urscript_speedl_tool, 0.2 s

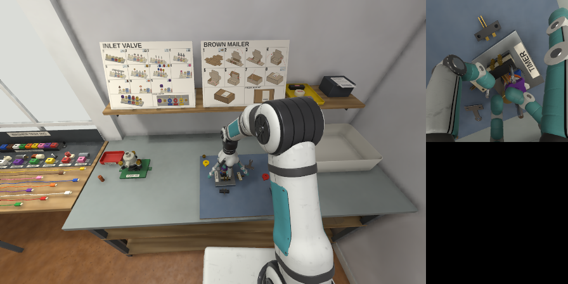R 77 738 526, 0 100 -5, -9 5 100, 22, tips 0 -18 131, 96 -31 142, 11 16 132, -12 16 132, -100 -33 140. Base. Camera 857, 0 71 71, 100 0 0

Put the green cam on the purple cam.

speedl(in_tool([-0.170, 0.013, -0.104, -0.02, 0.08, -0.17]), a=5)
rq_move(210)
set_thumb([0.000, -0.010, 0.005])
set_index([0.046, -0.016, -0.031])
set_middle([0.000, 0.000, 0.000])
set_ring([0.000, 0.000, 0.000])
set_little([-0.034, -0.009, -0.026])
set_base([0.000, 0.000, 0.00])
